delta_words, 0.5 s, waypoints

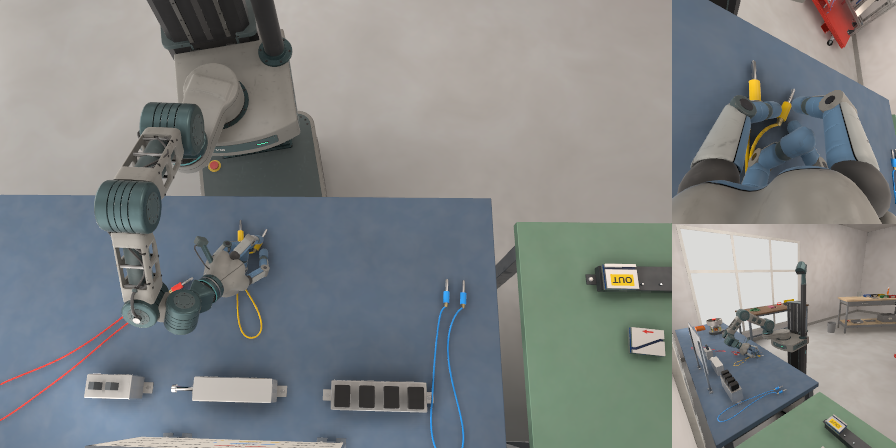R -258 1277 343, 42 62 66, 84 0 -54, 19, tips 0 -18 158, 27 0 158, 0 20 157, 24 0 99. Base. Camera 1292, -5 95 30, 100 5 0

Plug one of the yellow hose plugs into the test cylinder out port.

R left 1 down 2 away 4 ccw 4 open 1t500500500i499500500m500501501r500500501 B500500500
